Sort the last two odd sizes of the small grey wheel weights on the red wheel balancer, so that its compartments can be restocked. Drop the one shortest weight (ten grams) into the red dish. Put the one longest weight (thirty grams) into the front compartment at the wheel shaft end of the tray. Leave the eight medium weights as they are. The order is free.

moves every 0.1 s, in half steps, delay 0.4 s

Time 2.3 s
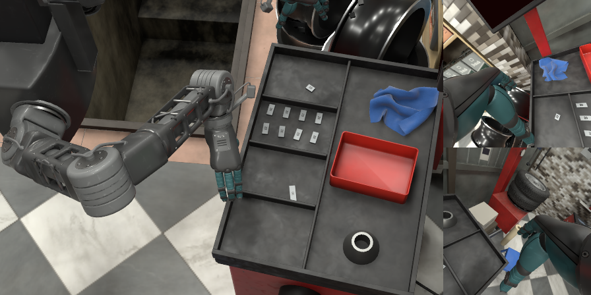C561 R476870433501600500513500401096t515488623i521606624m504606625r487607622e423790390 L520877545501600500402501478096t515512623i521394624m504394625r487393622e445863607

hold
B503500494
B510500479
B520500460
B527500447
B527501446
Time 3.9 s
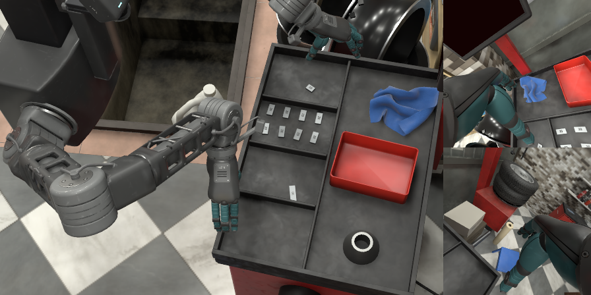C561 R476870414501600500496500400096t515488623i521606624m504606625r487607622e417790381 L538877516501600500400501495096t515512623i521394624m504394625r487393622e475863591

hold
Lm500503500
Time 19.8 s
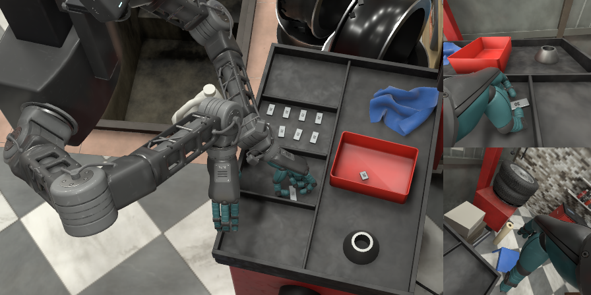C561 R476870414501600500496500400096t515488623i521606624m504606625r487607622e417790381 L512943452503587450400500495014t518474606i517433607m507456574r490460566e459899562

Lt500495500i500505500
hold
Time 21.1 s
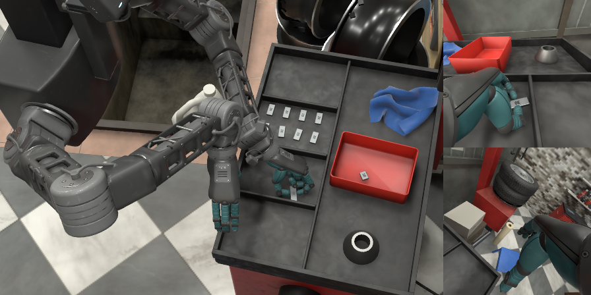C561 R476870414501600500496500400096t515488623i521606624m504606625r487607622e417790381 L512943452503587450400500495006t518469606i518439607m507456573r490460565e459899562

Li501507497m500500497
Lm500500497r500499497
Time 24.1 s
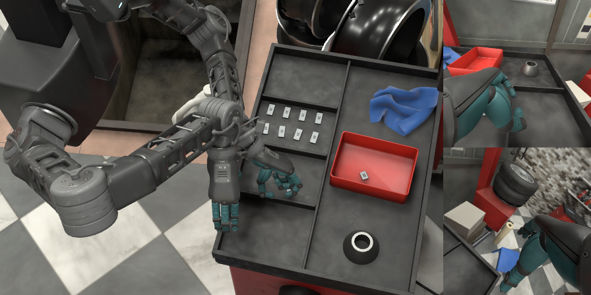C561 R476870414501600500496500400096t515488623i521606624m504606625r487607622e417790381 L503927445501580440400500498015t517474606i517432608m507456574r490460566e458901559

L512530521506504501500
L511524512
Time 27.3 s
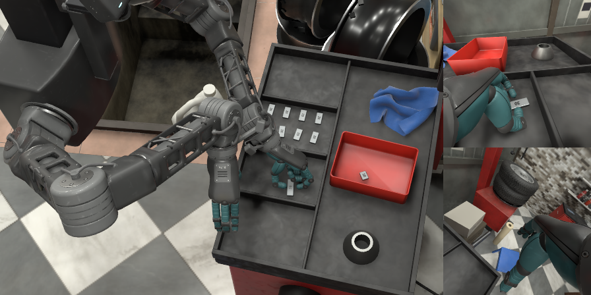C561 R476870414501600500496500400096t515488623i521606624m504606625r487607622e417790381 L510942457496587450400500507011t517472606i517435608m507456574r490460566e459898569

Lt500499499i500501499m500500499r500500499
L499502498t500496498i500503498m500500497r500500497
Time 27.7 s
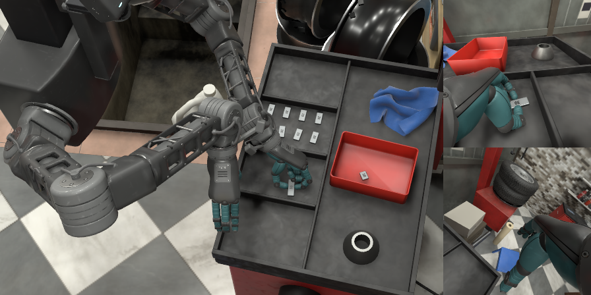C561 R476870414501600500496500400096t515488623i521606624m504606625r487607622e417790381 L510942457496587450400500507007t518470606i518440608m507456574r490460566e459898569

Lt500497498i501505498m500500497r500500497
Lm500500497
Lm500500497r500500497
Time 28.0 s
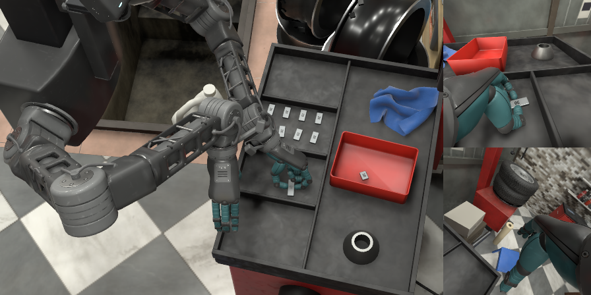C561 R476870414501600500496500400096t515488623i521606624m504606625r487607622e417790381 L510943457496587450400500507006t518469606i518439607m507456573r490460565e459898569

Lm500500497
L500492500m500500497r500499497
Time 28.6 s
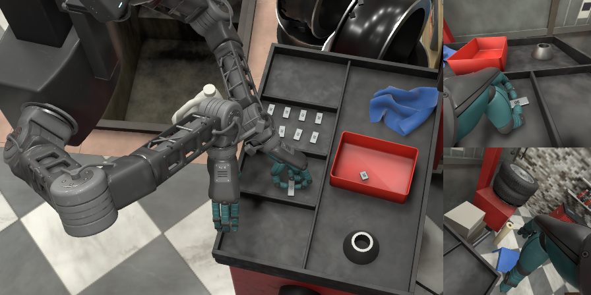C561 R476870414501600500496500400096t515488623i521606624m504606625r487607622e417790381 L510943457496587450400500507005t518468606i518439607m507456567r490459559e459898569

L480436465474502501500t500498499i500504499r500500501
L469454441472502502500m500500502r500500502e491514477
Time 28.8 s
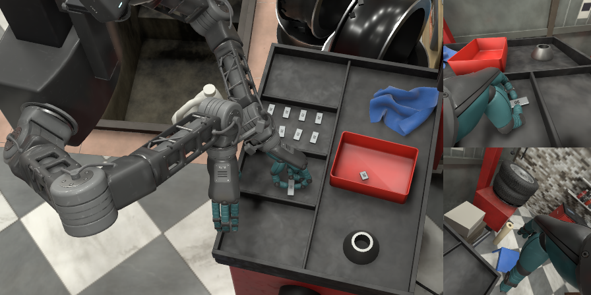C561 R476870414501600500496500400096t515488623i521606624m504606625r487607622e417790381 L510941457496587450400500507005t518468606i518439608m507456565r490459558e459898569

L457480420480500502500e489520449
L453506408498500501500m500500501e492520422
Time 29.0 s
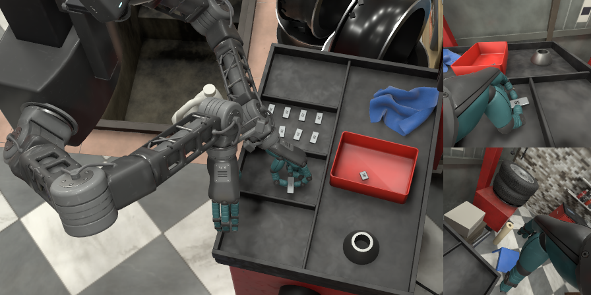C561 R476870414501600500496500400096t515488623i521606624m504606625r487607622e417790381 L510936456497586448400500506006t518469606i518439607m507456563r490458557e460897570

L455528412516500499500e496516407
L464542428525500497500e500508410
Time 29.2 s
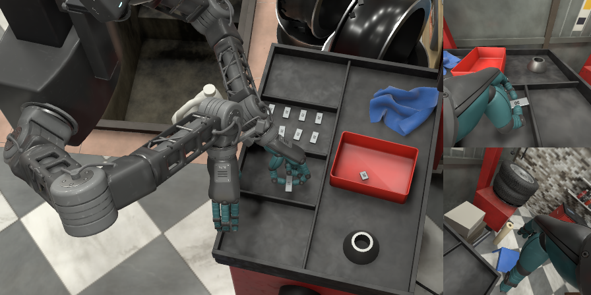C561 R476870414501600500496500400096t515488623i521606624m504606625r487607622e417790381 L508929452496581442400500507006t518469606i518439608m507456565r490458557e459898569

L471548445525500497500
L478546462519502499500t500498499i501505498
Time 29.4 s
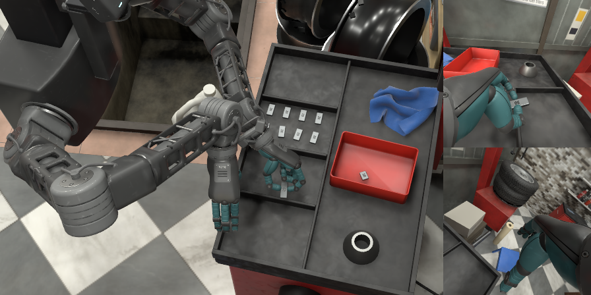C561 R476870414501600500496500400096t515488623i521606624m504606625r487607622e417790381 L504926445495576436400500507006t518468606i518439608m507456565r490458559e458899565

L483546473i501504498
L491538484504500499500
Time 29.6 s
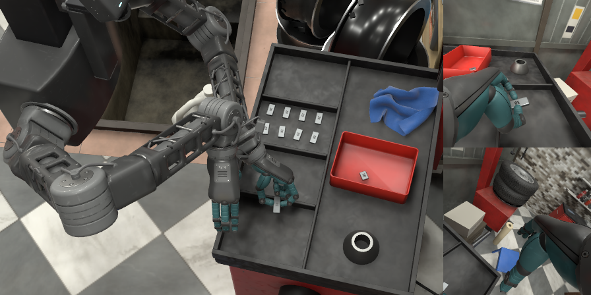C561 R476870414501600500496500400096t515488623i521606624m504606625r487607622e417790381 L500929436495579439400500507006t518468606i518439608m507456566r490458559e458901556

L495530493
L499514498
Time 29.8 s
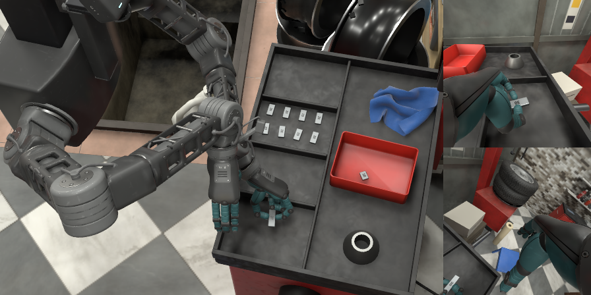C561 R476870414501600500496500400096t515488623i521606624m504606625r487607622e417790381 L497934430496584446400500507006t518468606i518439608m507456566r490458559e458902548

L500506500
hold
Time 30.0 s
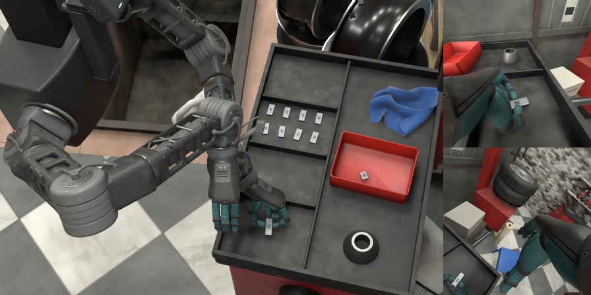C561 R476870414501600500496500400096t515488623i521606624m504606625r487607622e417790381 L495938427496586450400500508006t518468606i518439608m507456566r490458559e457902543

hold
hold
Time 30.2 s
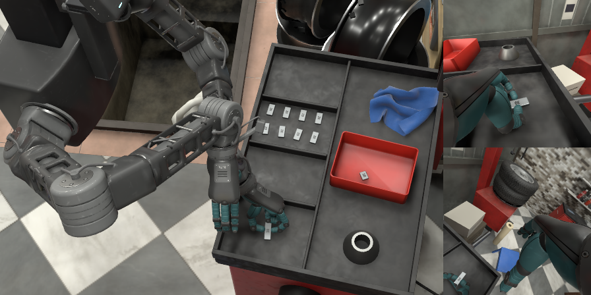C561 R476870414501600500496500400096t515488623i521606624m504606625r487607622e417790381 L494942426496587450400500508006t518468606i518439608m507456566r490458559e456902542

L500496500t500499499i500501499
L501488502t500501500i500499500
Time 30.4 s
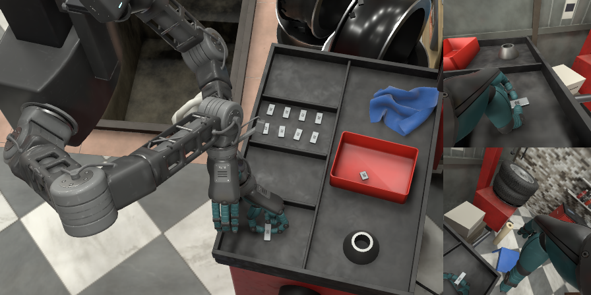C561 R476870414501600500496500400096t515488623i521606624m504606625r487607622e417790381 L494942426496587450400500508006t518468606i518439608m507456566r490458559e455903542

L499476506497500500500t500503501i500497500
L493462515496500501500t500506501i500495500
L482450527491500501500t498512500i498486499m500501503r500501503e505500538
L474442540480500502500t497516508i497478511m500501505r500501505e497504563
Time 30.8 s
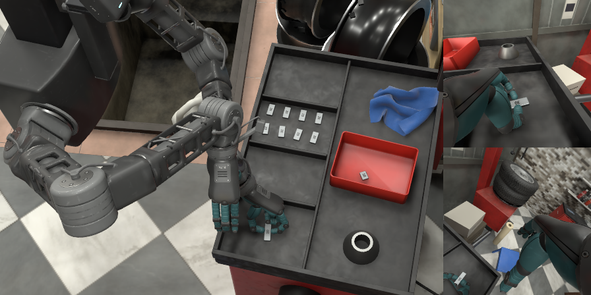C561 R476870414501600500496500400096t515488623i521606624m504606625r487607622e417790381 L494942426496587450400500508006t518468606i518439608m507456566r490458559e455903542

L467440555472500502500t498519515i498477517m500500506r500501505e485508584
L458438566477500502500t500519515r500501504e480506587
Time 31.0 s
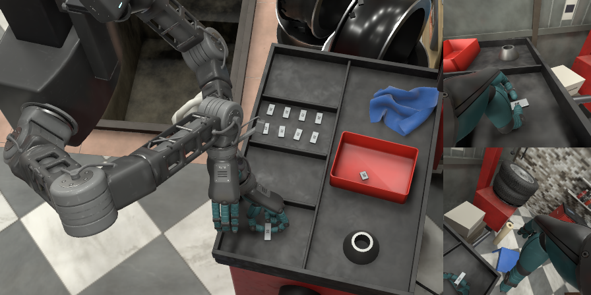C561 R476870414501600500496500400096t515488623i521606624m504606625r487607622e417790381 L494940426496586450400500508007t518469607i518438608m507456566r490458559e456903543

L453434572487500502500t502512508m499500503e486500581
L451434573496500501500t500505502i499498501e490494573
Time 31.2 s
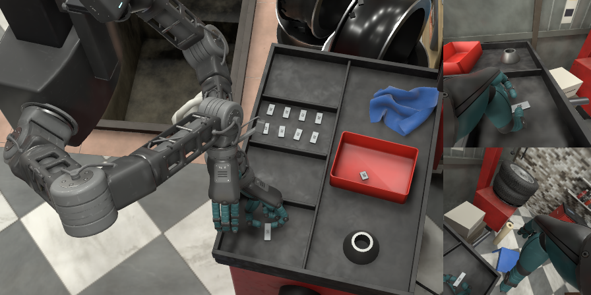C561 R476870414501600500496500400096t515488623i521606624m504606625r487607622e417790381 L493935429496585447400500508016t518475607i518432608m507456567r490458560e456903546

L451436573t500501501e491490565
L455442568503500500500t500501500e495488552
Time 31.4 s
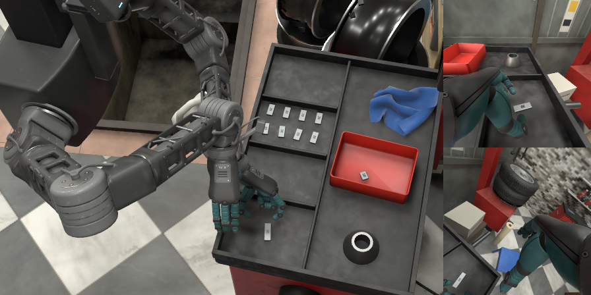C561 R476870414501600500496500400096t515488623i521606624m504606625r487607622e417790381 L490929433495580440400500507037t516487616i515414620m507457571r490459563e455903554

L461450559506500501500t499501500
L469456546
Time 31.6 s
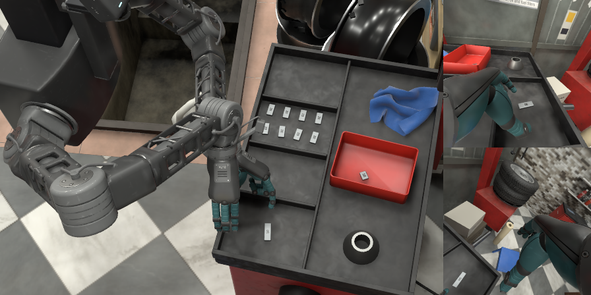C561 R476870414501600500496500400096t515488623i521606624m504606625r487607622e417790381 L485922440495576435400500507051t517499624i516409625m506456573r490460565e453904562

L475464534504502499500i501500500
L484474526t499500500
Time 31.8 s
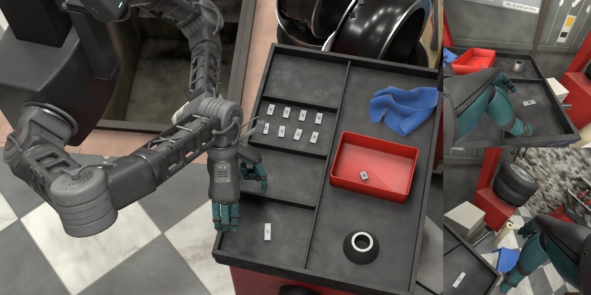C561 R476870414501600500496500400096t515488623i521606624m504606625r487607622e417790381 L480915448495576435400500507052t516499624i515407625m506457574r490460566e452903569

L490482517500500500500
L494492509
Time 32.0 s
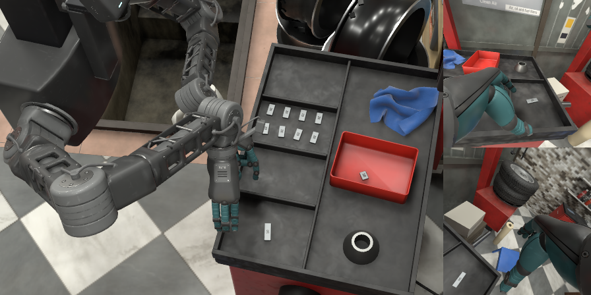C561 R476870414501600500496500400096t515488623i521606624m504606625r487607622e417790381 L476910454495577436400500507053t516500624i514407625m506457574r490460566e452902574

hold
hold
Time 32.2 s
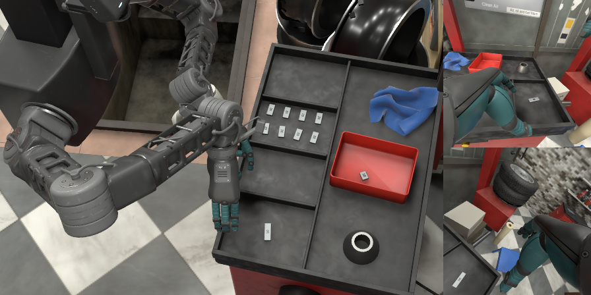C561 R476870414501600500496500400096t515488623i521606624m504606625r487607622e417790381 L473906458495578437400500507053t516500624i515407625m506457574r490460566e452901576

hold
hold
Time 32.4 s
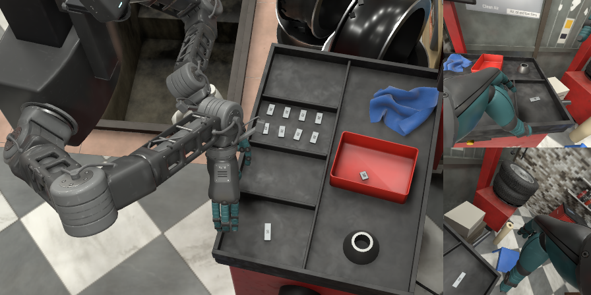C561 R476870414501600500496500400096t515488623i521606624m504606625r487607622e417790381 L472904460495578437400500508053t515500624i515407625m506457574r490460566e452900577

hold
hold
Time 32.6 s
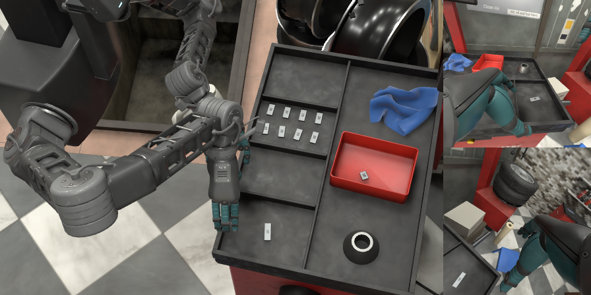C561 R476870414501600500496500400096t515488623i521606624m504606625r487607622e417790381 L471904461495578437400500507053t515500624i515407625m506457574r490460566e451900578

hold
hold
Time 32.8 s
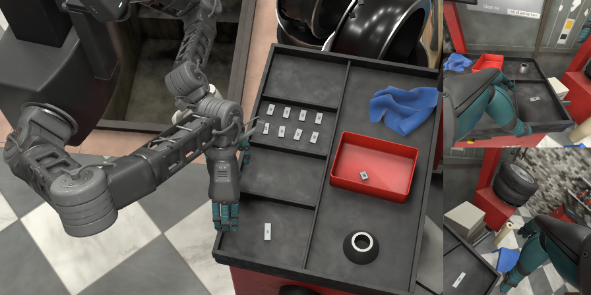C561 R476870414501600500496500400096t515488623i521606624m504606625r487607622e417790381 L471904460495578437400500507053t515500624i515407625m506457574r490460566e451900578

hold
hold
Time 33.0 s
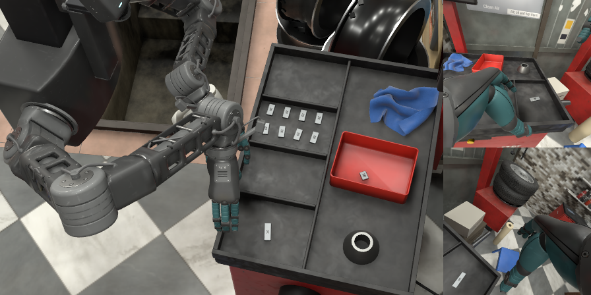C561 R476870414501600500496500400096t515488623i521606624m504606625r487607622e417790381 L471904460495578437400500507053t515500624i515407625m506457574r490460566e451900578

hold
hold
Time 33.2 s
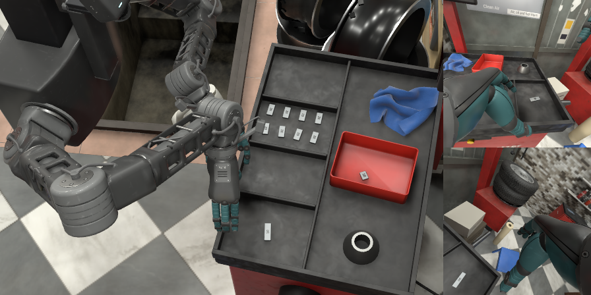C561 R476870414501600500496500400096t515488623i521606624m504606625r487607622e417790381 L471904460495578437400500507053t515500624i515407625m506457574r490460566e451900578

done
